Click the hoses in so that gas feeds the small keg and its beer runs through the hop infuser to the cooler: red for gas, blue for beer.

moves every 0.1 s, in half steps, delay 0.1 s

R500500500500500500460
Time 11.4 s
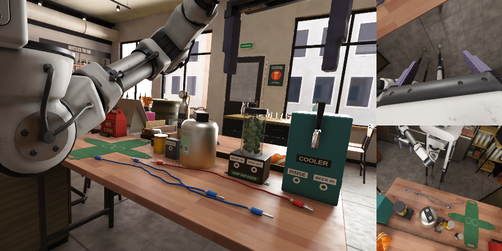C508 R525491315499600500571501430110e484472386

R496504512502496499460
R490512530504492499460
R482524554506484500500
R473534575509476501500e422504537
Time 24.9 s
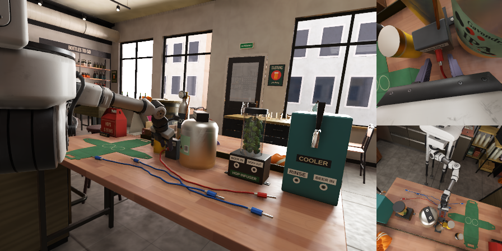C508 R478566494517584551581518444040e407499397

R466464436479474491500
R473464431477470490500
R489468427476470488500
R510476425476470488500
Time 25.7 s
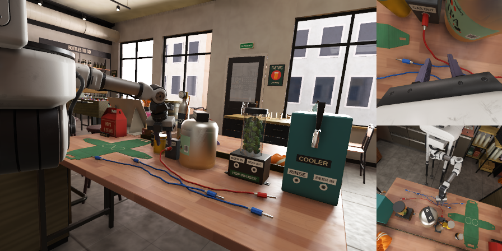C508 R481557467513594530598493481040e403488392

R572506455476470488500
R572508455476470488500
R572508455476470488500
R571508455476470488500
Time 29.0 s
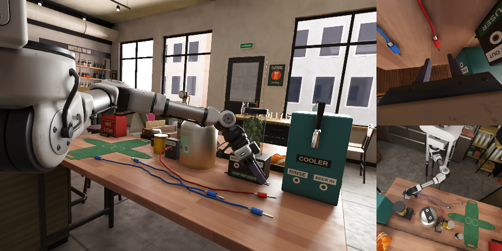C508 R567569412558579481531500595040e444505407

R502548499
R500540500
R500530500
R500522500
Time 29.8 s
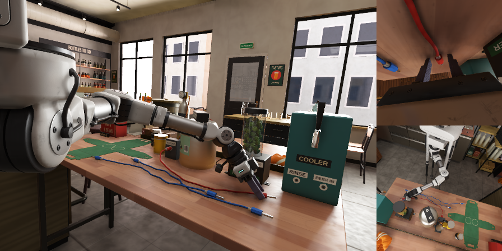C508 R567580411559579481531500595040e445511407

hold
hold
hold
hold
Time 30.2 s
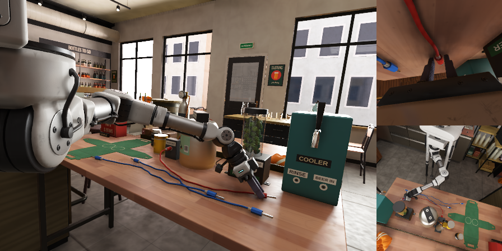C508 R567580411559579481531500595016e445511407

hold
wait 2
R500480500501502502500
R500460500504504505500
R495434504513508510500
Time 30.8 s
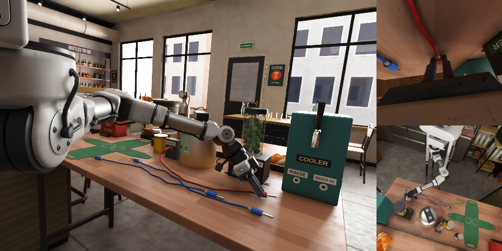C508 R567577412558580481532499595015e445508407

R491420510520512518500
R481412522524516523500
R470414533525518525500
R455424545527518524500
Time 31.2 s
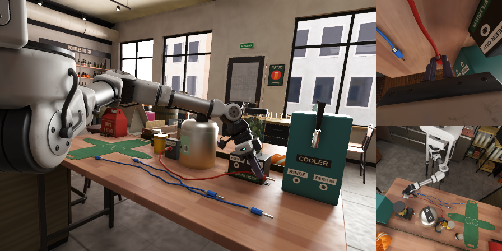C508 R563560416544589489542490590015e448493405

R451430551527518524500
R447436557527516524500
R446436560525516525500e498472490
R446438560525518525500e494492496
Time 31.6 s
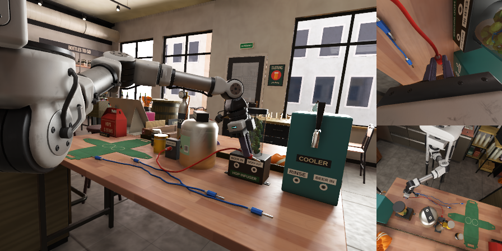C508 R553546427529596502555482582015e448483402

R446438560525518525500e498502501
R447438562527516524500e497496499
R444438560527516524500e497496499
R444440560527516524500e496490495
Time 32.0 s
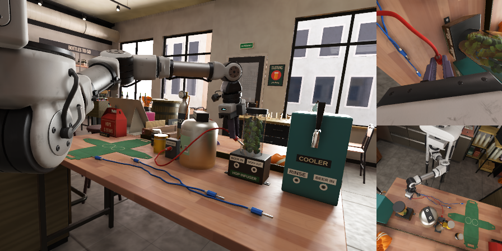C508 R544535438516598514566479572015e447483402

R446440560527518524500e497492497
R446438560527518524500e498482494
R446438560527516524500e493484494
R446438560527516526500e493484492
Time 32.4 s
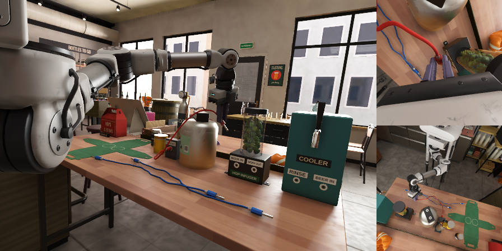C508 R531521452502594533579479558015e446480400

R446438560527518524500e490480491
R447438562527518524500e489484494
R448442565527516524500e490490495
R456452575527516524500e497494497
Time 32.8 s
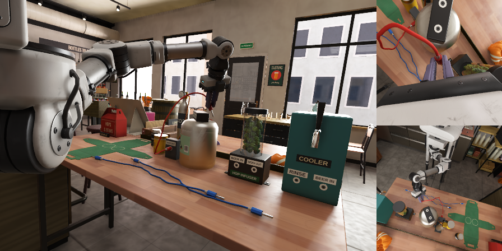C508 R522510463493588548587483545015e444478399

R466460584527518524500e504502500
R476472593528518523500e514516508
R488486597527516524500e524520508
R496498594526516522500
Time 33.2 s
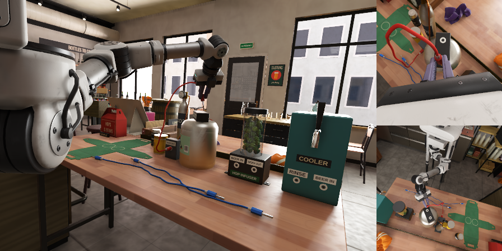C508 R516502480486576564594491532015e445478400

R503502585522514519500
R502504566518512514500
R504504548513508510500
R502502527508504505500
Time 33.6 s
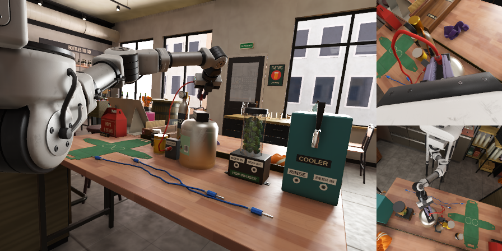C508 R516503496484564575597499522015e451481401

hold
hold
hold
hold
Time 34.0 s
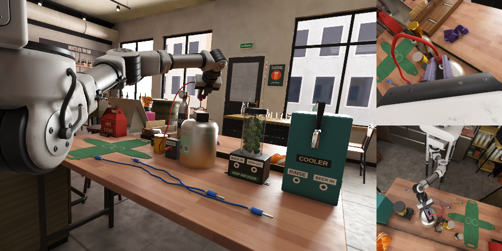C508 R516503498483562577598500521015e452482401

hold
R498508501
R499516503
R497522503
R501522502
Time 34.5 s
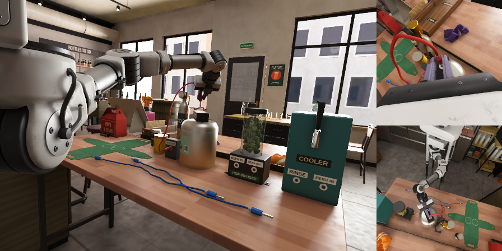C508 R516505498483562577598500521015e451483401

R500522500
R500522500
R499524503
R501528502498502501500
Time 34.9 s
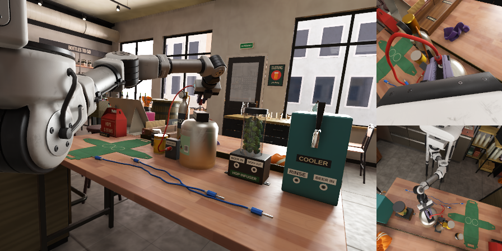C508 R516509498483562577598500521015e450485402

R501530502496502500500
R501538504494500500500
R502544506491500499500
R504544505
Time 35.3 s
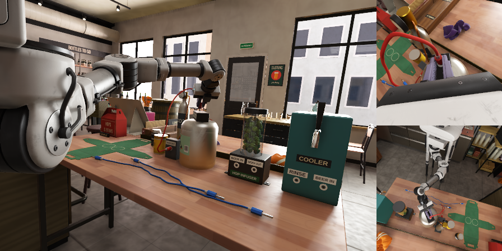C508 R516513499483562577598500521015e451486403

R504552505491500499500
R505560507487500501500
R505546507
R505548507
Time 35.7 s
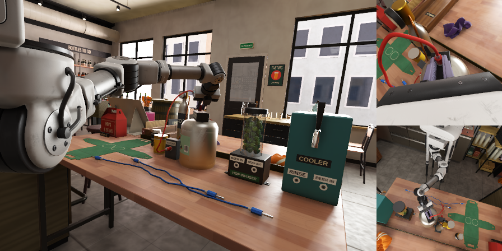C508 R516515498483563576598501521015e451488403

R505550507
hold
hold
R501520504494500500500
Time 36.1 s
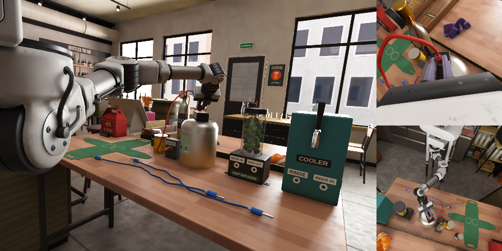C508 R516515498483562576598501521015e451488403

R499496503500500500500
R498492501502502499500
R498490501502502499500
hold
